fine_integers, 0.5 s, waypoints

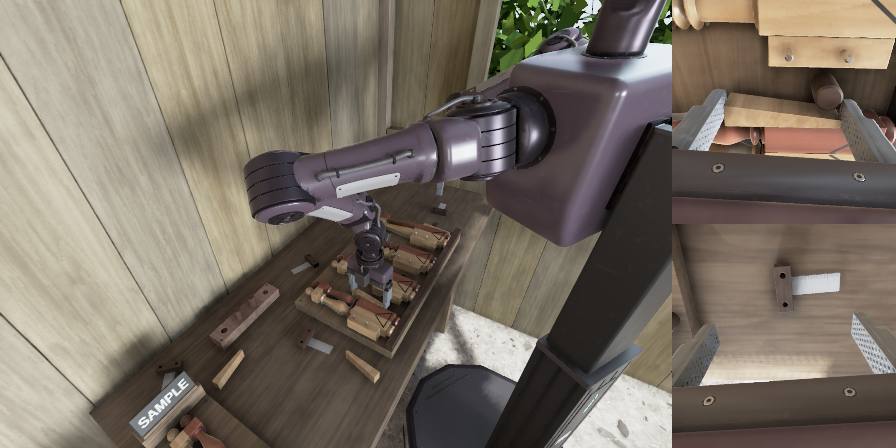R 539 -177 931, 0 1 -100, 58 -81 -1, 110. L 263 300 862, 0 0 -100, -90 -45 0, 92. Base. Camera -259 608 1546, 74 -32 -59, -43 -90 -6
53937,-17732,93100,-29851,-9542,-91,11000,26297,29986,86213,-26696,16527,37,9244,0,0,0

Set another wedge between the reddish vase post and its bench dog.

53939,-17750,93100,-29850,-9539,-89,11000,24798,29300,85185,-26696,16515,24,10244,-5,-2,0
